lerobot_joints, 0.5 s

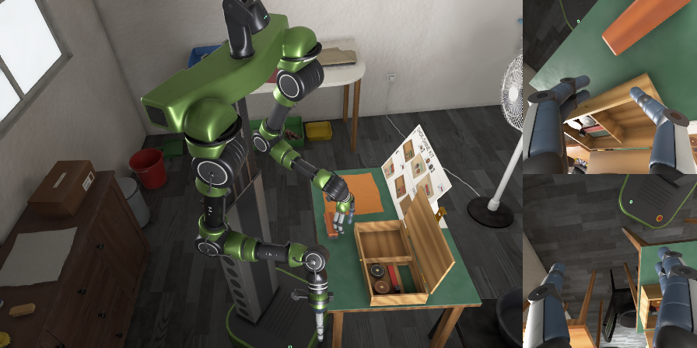R joints -15 -21 116 -39 -85 -105, 352 -219 949, 0 0 -100, -50 87 0, 126, tips 0 -75 146, 12 74 147, -12 74 147. L joints -10 -35 116 -31 -74 -79, 265 217 889, 13 -21 -97, 18 97 -19, 57, tips 0 38 145, 12 -36 147, -12 -36 147. Torso joints 799. Base. Camera 617 -752 2151, -45 58 -67, 84 53 -11
{"right_j1.pos": -14.9, "right_j2.pos": -21.1, "right_j3.pos": 116.4, "right_j4.pos": -38.5, "right_j5.pos": -84.5, "right_j6.pos": -104.9, "right_grip.pos": 100, "right_thumb_x.pos": 0.0, "right_thumb_y.pos": -74.9, "right_thumb_z.pos": 145.6, "right_index_x.pos": 11.5, "right_index_y.pos": 73.7, "right_index_z.pos": 146.7, "right_middle_x.pos": -11.5, "right_middle_y.pos": 73.7, "right_middle_z.pos": 146.7, "left_j1.pos": -10.0, "left_j2.pos": -35.2, "left_j3.pos": 115.5, "left_j4.pos": -30.6, "left_j5.pos": -74.2, "left_j6.pos": -79.1, "left_grip.pos": 45, "left_thumb_x.pos": 0.0, "left_thumb_y.pos": 37.5, "left_thumb_z.pos": 145.5, "left_index_x.pos": 11.5, "left_index_y.pos": -36.0, "left_index_z.pos": 146.6, "left_middle_x.pos": -11.5, "left_middle_y.pos": -36.2, "left_middle_z.pos": 146.7, "t1.pos": 799.5, "forward.pos": 0.0, "left.pos": 0.0, "turn_left.pos": 0.0}

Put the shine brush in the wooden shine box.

{"right_j1.pos": -14.8, "right_j2.pos": -21.1, "right_j3.pos": 116.4, "right_j4.pos": -38.6, "right_j5.pos": -84.5, "right_j6.pos": -105.0, "right_grip.pos": 100, "right_thumb_x.pos": 0.0, "right_thumb_y.pos": -74.8, "right_thumb_z.pos": 145.6, "right_index_x.pos": 11.5, "right_index_y.pos": 73.6, "right_index_z.pos": 146.8, "right_middle_x.pos": -11.5, "right_middle_y.pos": 73.6, "right_middle_z.pos": 146.8, "left_j1.pos": -5.7, "left_j2.pos": -48.3, "left_j3.pos": 114.1, "left_j4.pos": -40.1, "left_j5.pos": -40.4, "left_j6.pos": -114.3, "left_grip.pos": 45, "left_thumb_x.pos": 0.0, "left_thumb_y.pos": 38.0, "left_thumb_z.pos": 145.5, "left_index_x.pos": 11.5, "left_index_y.pos": -36.3, "left_index_z.pos": 146.7, "left_middle_x.pos": -11.5, "left_middle_y.pos": -36.1, "left_middle_z.pos": 146.6, "t1.pos": 799.5, "forward.pos": 0.0, "left.pos": 0.0, "turn_left.pos": 0.0}
